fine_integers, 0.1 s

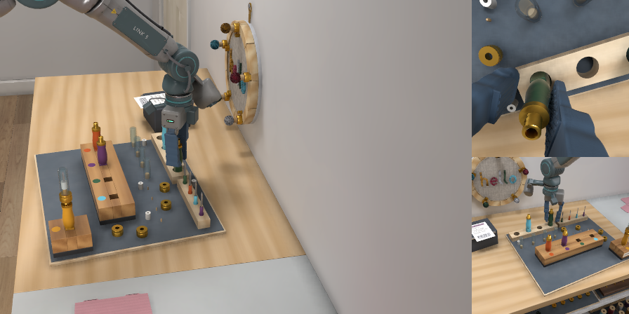R 645 296 65, 0 0 -100, 34 94 0, 33. Base. Camera 625 -1000 822, 11 86 -51, 99 -10 4
64521,29580,6544,5491,30900,32,3328,0,0,0

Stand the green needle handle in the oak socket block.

64543,29560,6578,5490,30897,36,28,0,15,0
